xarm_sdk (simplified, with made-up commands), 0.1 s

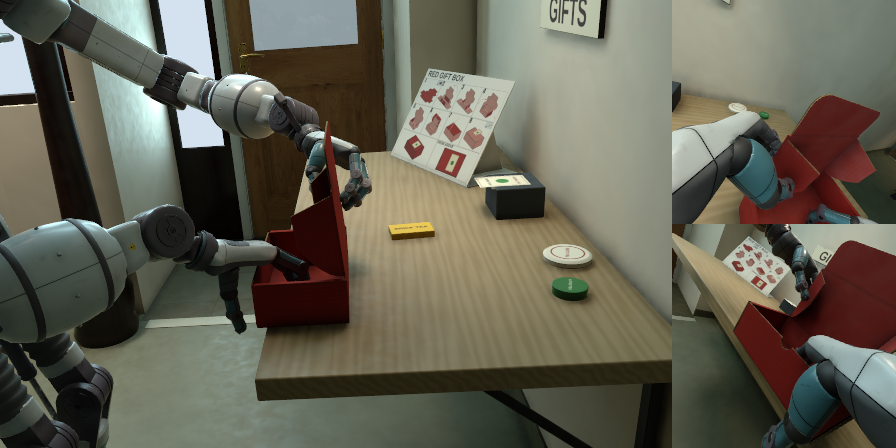R 527 -75 6, 23 11 -97, 82 52 25, 103, tips 21 -4 153, 30 120 155, 6 119 154. L 647 62 155, -13 -81 -58, -99 17 0, 26, tips 20 -37 152, 29 -82 154, 6 -84 153. Base. Camera 700 -1012 517, -4 93 -36, 100 2 -7
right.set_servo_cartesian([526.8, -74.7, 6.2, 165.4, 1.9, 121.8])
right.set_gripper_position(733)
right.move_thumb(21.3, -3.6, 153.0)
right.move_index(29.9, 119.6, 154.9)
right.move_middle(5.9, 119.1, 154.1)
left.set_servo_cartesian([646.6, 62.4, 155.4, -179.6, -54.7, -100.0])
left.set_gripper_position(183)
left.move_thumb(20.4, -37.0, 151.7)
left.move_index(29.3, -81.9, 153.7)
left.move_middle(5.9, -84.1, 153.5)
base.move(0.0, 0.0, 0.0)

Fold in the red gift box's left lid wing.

right.set_servo_cartesian([523.9, -73.7, -18.6, 171.4, 0.7, 122.7])
right.set_gripper_position(721)
right.move_thumb(21.4, -3.2, 153.0)
right.move_index(29.3, 119.3, 154.5)
right.move_middle(9.0, 116.4, 158.0)
left.set_servo_cartesian([659.3, 44.2, 160.1, -179.5, -54.7, -100.5])
left.set_gripper_position(0)
left.move_thumb(24.6, -64.7, 142.5)
left.move_index(29.3, -62.1, 147.6)
left.move_middle(5.9, -75.2, 150.6)
